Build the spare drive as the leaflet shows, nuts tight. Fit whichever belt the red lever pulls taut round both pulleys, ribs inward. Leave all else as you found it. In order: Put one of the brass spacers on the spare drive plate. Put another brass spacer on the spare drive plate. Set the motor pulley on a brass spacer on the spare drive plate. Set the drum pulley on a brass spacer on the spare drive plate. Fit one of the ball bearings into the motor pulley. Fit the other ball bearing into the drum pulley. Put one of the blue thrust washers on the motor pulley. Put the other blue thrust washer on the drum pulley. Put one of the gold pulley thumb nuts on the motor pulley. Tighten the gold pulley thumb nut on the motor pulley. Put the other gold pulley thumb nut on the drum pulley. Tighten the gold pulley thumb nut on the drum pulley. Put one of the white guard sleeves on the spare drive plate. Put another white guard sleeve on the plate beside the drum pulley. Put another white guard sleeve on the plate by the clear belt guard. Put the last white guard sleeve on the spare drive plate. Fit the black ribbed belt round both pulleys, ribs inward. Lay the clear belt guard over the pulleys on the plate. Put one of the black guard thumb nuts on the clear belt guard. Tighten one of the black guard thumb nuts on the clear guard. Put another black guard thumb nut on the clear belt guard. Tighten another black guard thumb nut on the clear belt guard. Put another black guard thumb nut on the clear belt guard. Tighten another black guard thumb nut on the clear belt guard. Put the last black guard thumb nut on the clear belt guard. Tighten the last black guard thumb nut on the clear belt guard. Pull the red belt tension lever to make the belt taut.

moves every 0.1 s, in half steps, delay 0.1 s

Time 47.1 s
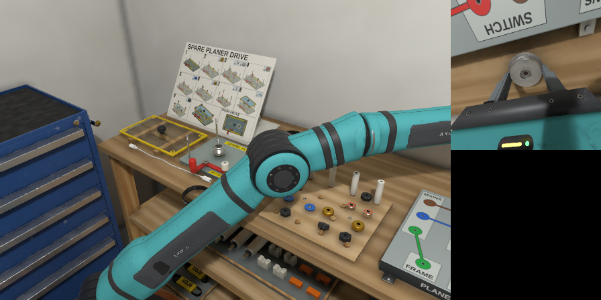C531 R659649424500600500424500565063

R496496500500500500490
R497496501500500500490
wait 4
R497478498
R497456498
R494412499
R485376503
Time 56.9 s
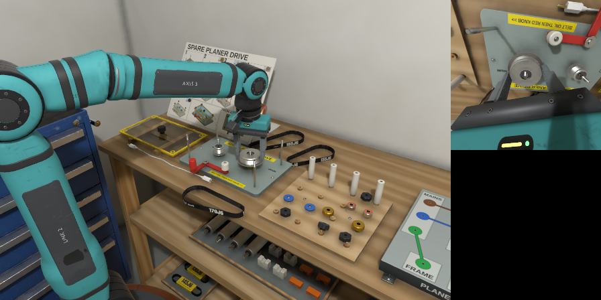C531 R513640473502600505406500535063

hold
R498510499
hold
hold
R498500499500500500510
R498494499500500500509
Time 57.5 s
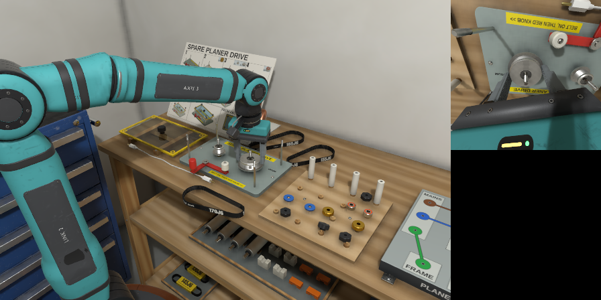C531 R513643473502600505406500535069

R498470499
R498442496
R500430493
R506434490500504500500
R523454476499514502500
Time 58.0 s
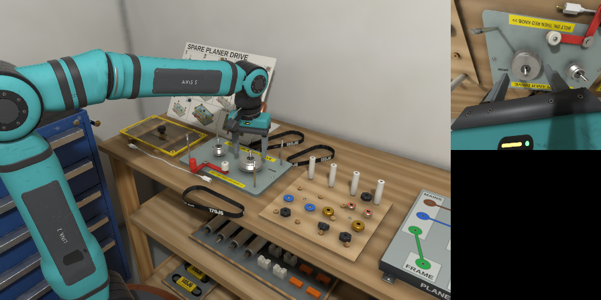C531 R513634472502600505406500535072

R545474461499526502500
R572488440498540503500
R593496422498552503500
R609496410498558503500
R615498405496562502500
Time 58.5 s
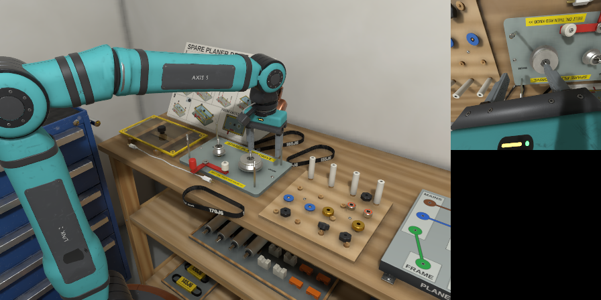C531 R525631463501600504416499554072

R617498401496564502500
R617498401497564501500
R619498402497564501500
R618498404497564501500
R618498404496564500500
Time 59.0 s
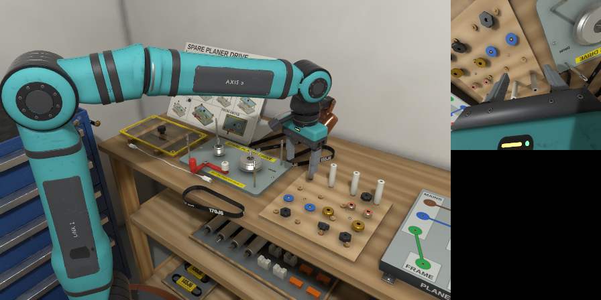C531 R548631445501600503446498584072

R615498405496564500500
R607498409496558500500
R594504420497552501500
R569524440497538501500
R546548460498526499500
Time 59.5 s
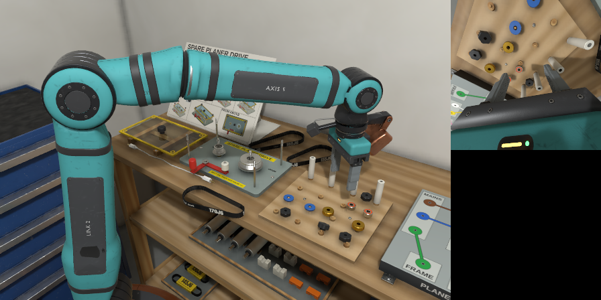C531 R569632428500600501483499599072

R524560479498514499500
R510556490
R502538497
R498520499
hold
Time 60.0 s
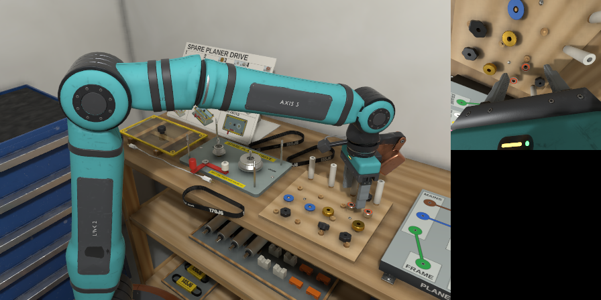C531 R574642424500600500492500600072

hold
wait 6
R497510498500500500464
R497524498
R497534498
R498536499
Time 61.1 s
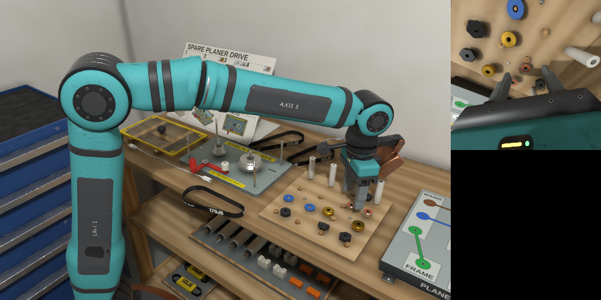C531 R573645424500600500491500600041

R498524499
hold
hold
hold
R498498499
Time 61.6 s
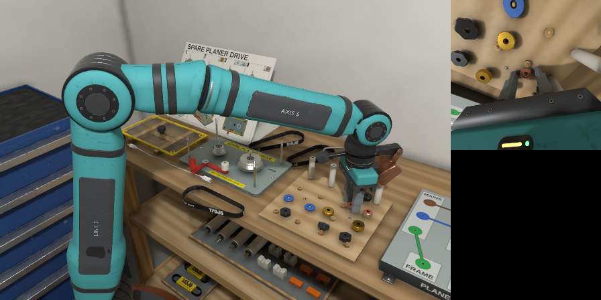C531 R573649424500600500491500600036

hold
R498498499500500500464
hold
hold
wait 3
R498480499
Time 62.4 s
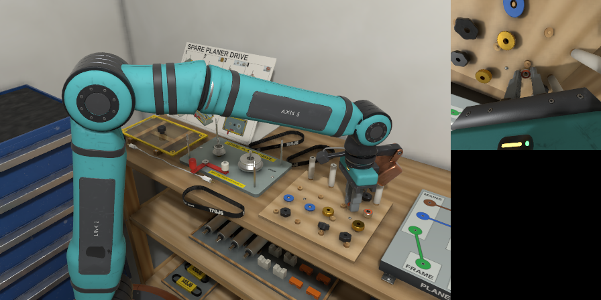C531 R574649424500600500491500600021

R497458501
R494418503
R482384511500498500500
R459370532500494500500
R430380554500490500500
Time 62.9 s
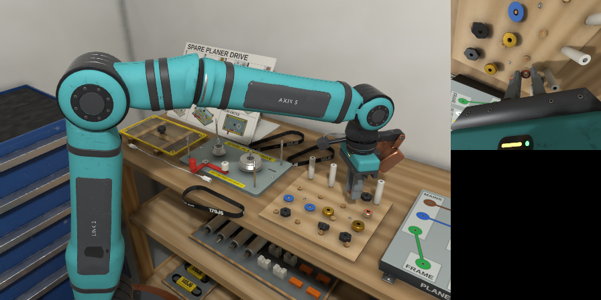C531 R572634425500600500491500600021

R399414580500486500500
R380448597500484500500
R368476606500482500500
R364492609500480500500
R363498610502480501500
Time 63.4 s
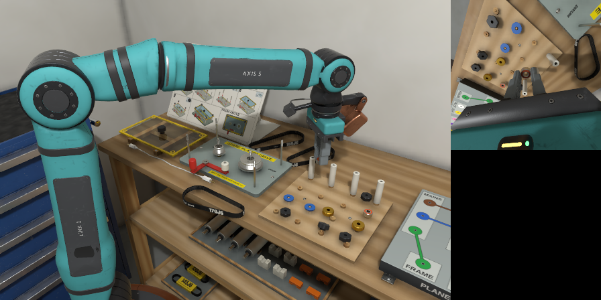C531 R550623443501600499480501598021

R363500610502478501500
R362500612502480501500
R360500611502480501500
R360500611502480501500
R360500611501480503500
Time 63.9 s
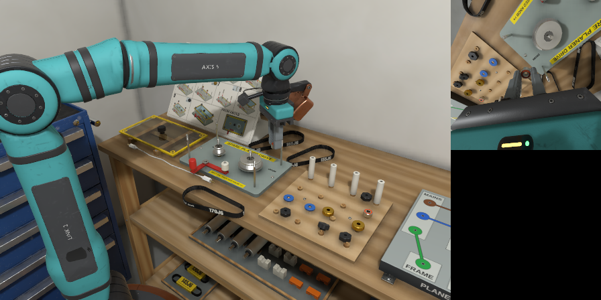C531 R527624462501600499468501595021

R362500612501480503500
R362500612501480503500
R368500606502480501500
R377502598502482501500
R402510578502486501500
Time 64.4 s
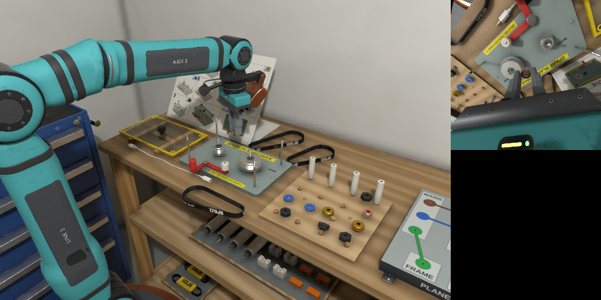C531 R498624485501600499455501589021

R430522557502490501500
R460536533
R480542514
R493534505
R496520500
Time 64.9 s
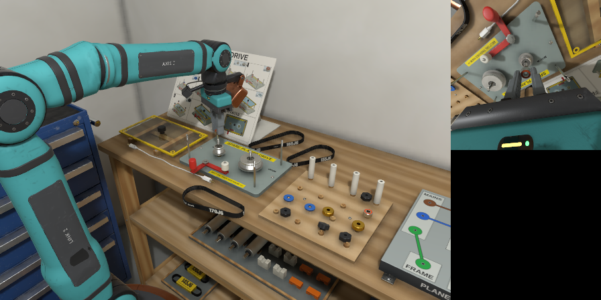C531 R489629493500600500451501587021

hold
hold
hold
R501506498500498500500
R501514498
R499522497
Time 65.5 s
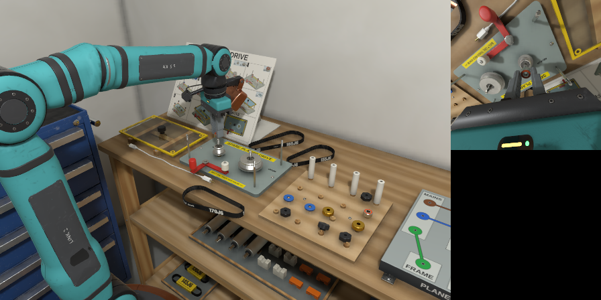C531 R489631493500600500450500587021

R498526499
R498530499
R498530499
R500524500
hold
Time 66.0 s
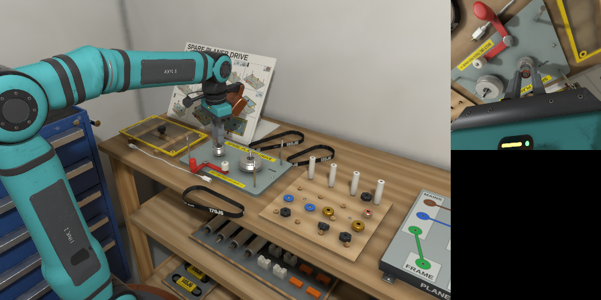C531 R489636493500600500450501587021

hold
R497500501
R498500499
hold
R499500497
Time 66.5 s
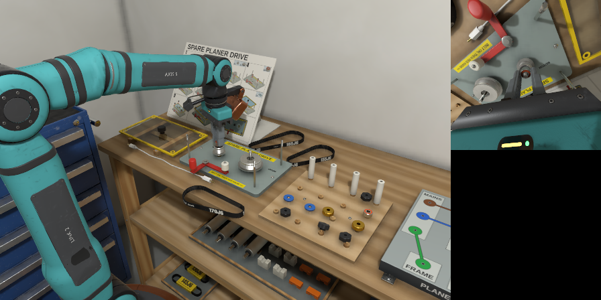C531 R489639493500600499450501587021

hold
R501498498
R500498500
R500502500
R499506502
R497506501
hold
R497502498
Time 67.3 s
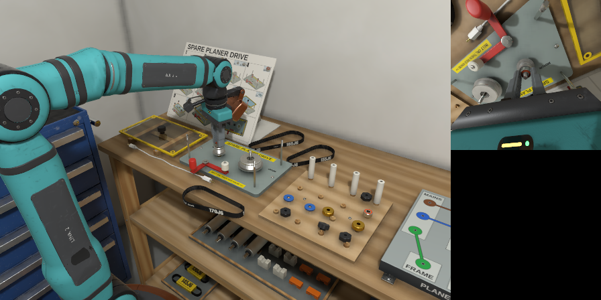C531 R489640493500600499450501587021

hold
R499502497
hold
R501504498
R498504499
R498506499
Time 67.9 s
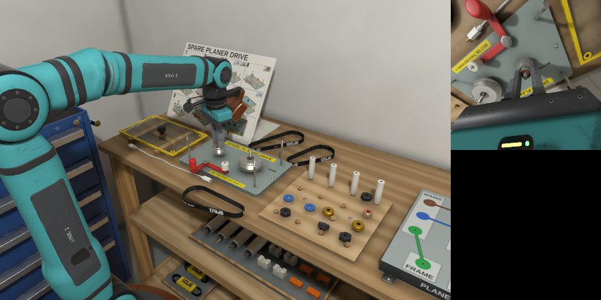C531 R489640493500600500450500587021

hold
hold
R498500499
R498496499
hold
hold
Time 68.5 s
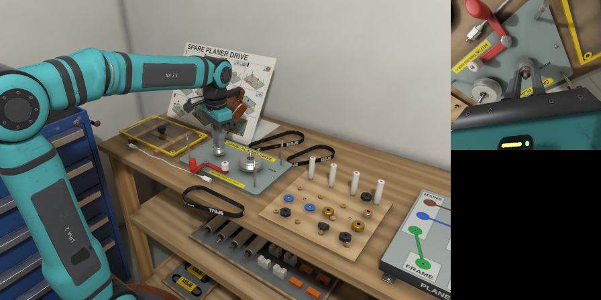C531 R489640493500600500450501587021

hold
hold
R498498499504500493500
R500498500507500488500
R499500502507500488500
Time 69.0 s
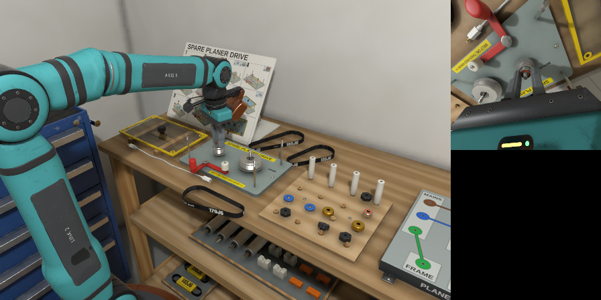C531 R489639493503600501450501587021

R499502502505500491500
R497502501
R498502499
hold
R499502497
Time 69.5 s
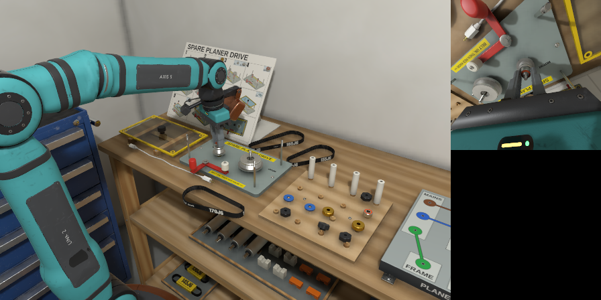C531 R489640493507600503450501587021

R501502498
hold
R503504499
R502504501
hold
R499502502
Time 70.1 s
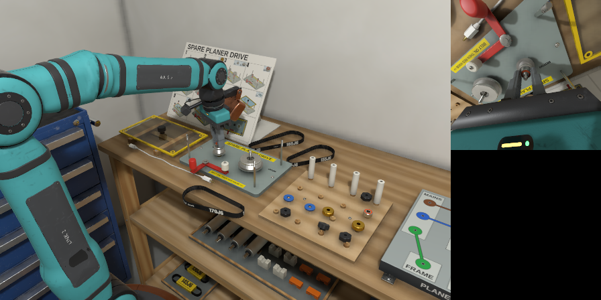C531 R489640493506600503450501587021

hold
R497500501
R498500499
R498502499
hold
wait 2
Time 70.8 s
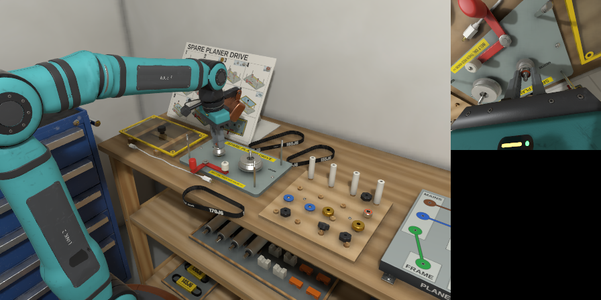C531 R489641493507600503450501587021

R500502500
R500504500
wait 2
R500500500500500500515
R498494499
R497470498
R496446495
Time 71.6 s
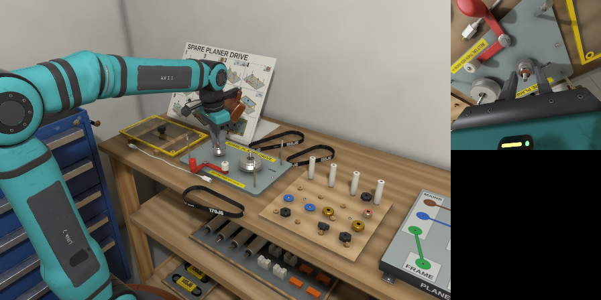C531 R489641493506600503450501587036

R503440490
R515450481500498500500
R541468461500496500500
R570482439499492502500
R597492415499490502500
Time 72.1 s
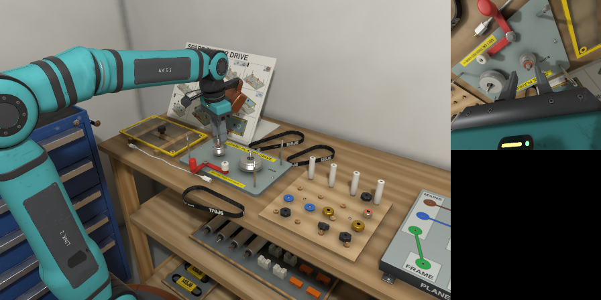C531 R491632491506600503449501586036

R616496398499488502500
R626498390497486501500
R630496386497486501500
R633498385497484501500
R634498383497486501500
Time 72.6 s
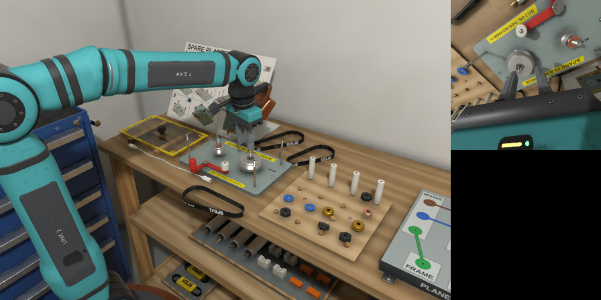C531 R512631473504600503443500582036

R634498383497484501500
R632498382496486500500
R632498382496486500500
R632498382495486501500
R633496385496484502500
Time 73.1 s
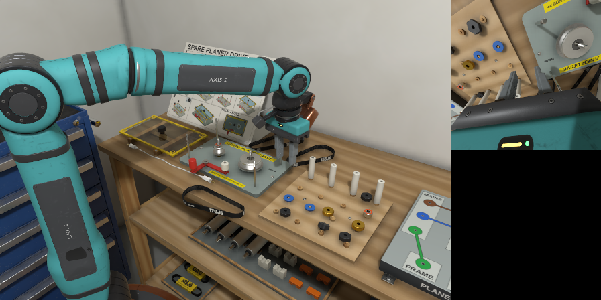C531 R539631451503600502435500576036

R633498385496484502500
R633498385497484501500
R630498386497486501500
R621498394497488501500
R607502407497488501500
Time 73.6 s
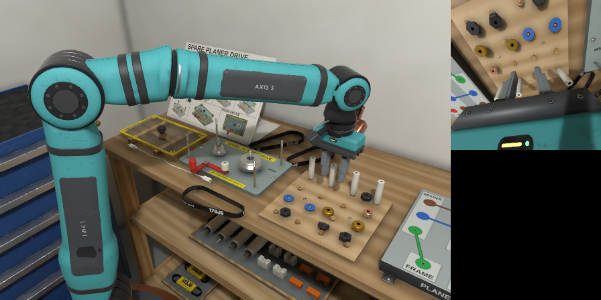C531 R565631429501600501428500569036

R580518428
R553538452498494499500
R527550474
R510552487498498499500
R503538495
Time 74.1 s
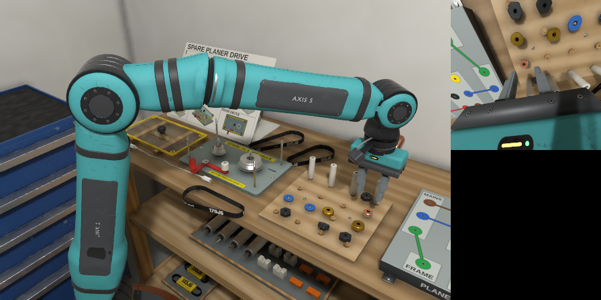C531 R581637415500600500424500565036

hold
hold
hold
hold
hold
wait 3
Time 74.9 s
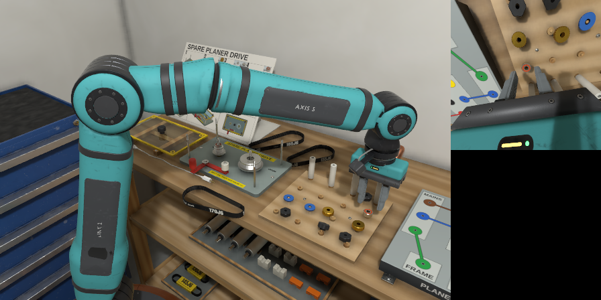C531 R581641415500600499424501564036

hold
R496510500
R496522500
R496534500
R497536501
R498526499
hold
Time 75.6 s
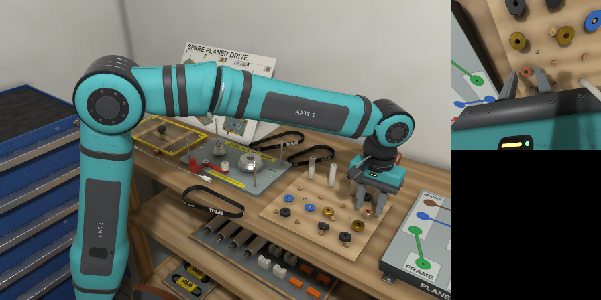C531 R581646415500600499424501564036

hold
hold
hold
R497496501500500500464
hold
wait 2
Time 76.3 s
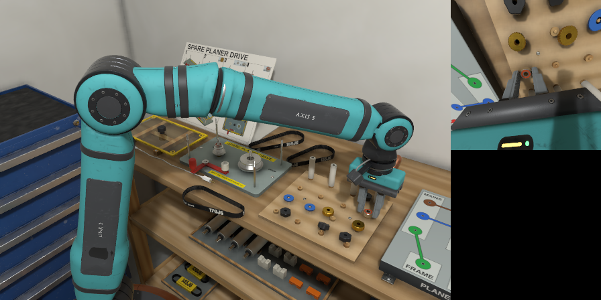C531 R581647415500600499424500564021

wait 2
R497482498
R497462498
R492424502
R485394510500498500500
R462378529500494500500
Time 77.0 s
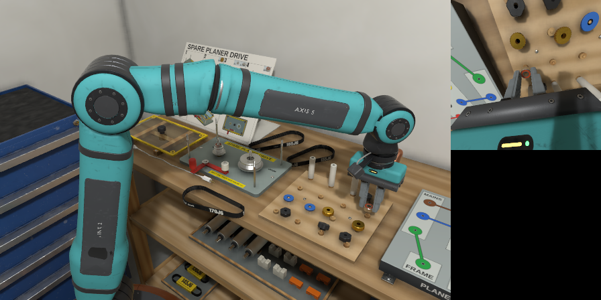C531 R580639416500600499423501564021

R435384553500490500500
R408416576500486500500
R387448592502484501500
R377476602502482501500
R372490606502482501500
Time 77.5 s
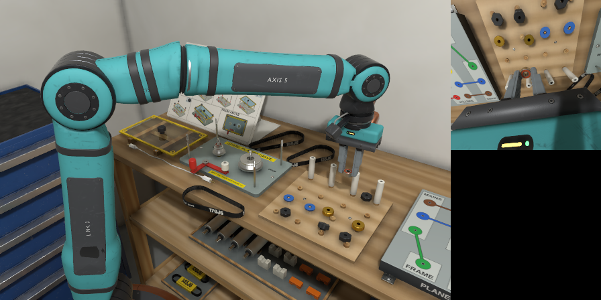C531 R564623429500600499418501557021

R371496608502482501500
R371498608502482501500
R371498608502482501500
R369498607502482501500
R369498607502482501500
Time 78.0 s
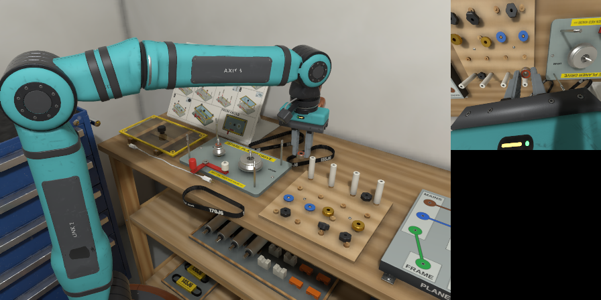C531 R539623450500600499412501547021

R370500605502482501500
R379500601502482501500
R390502591502484501500
R415510571502486501500
R440522548
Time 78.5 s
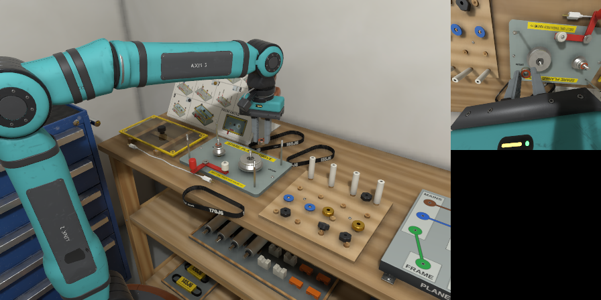C531 R519623468501600499407501537021

R466536527
R483540513
R493532505
hold
hold
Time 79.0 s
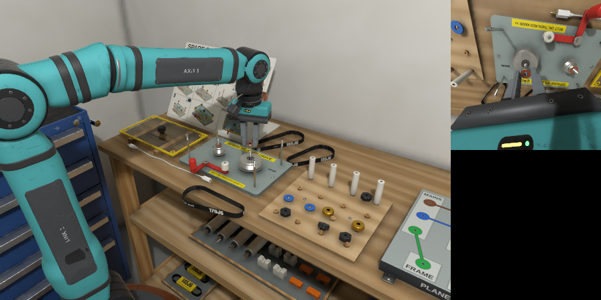C531 R513630473500600500406500535021

hold
hold
R499506497
R499514497
R499522497
R498526499
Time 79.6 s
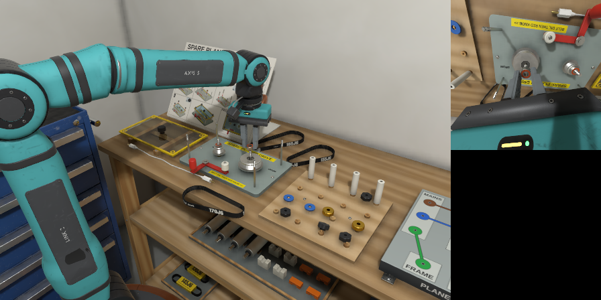C531 R513632473500600500406500535021

R497530498
R498530499
R498524499
hold
R497504501
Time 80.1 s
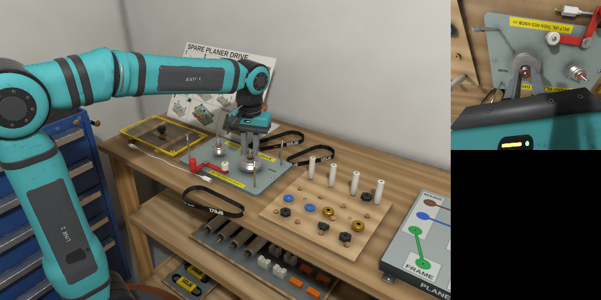C531 R513638472500600500406500535021

R496500500
R497500498
hold
R499500497
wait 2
R500500500
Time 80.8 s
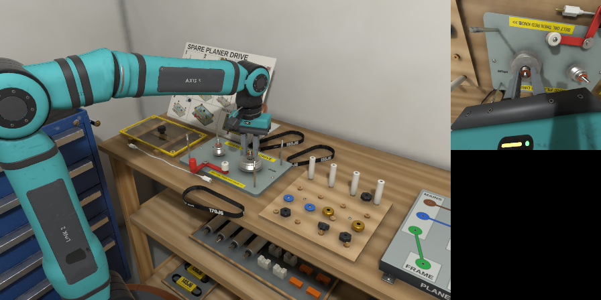C531 R513638472500600500406500535021

R499502502
R499506502
R497504501
R496504500
R497502498
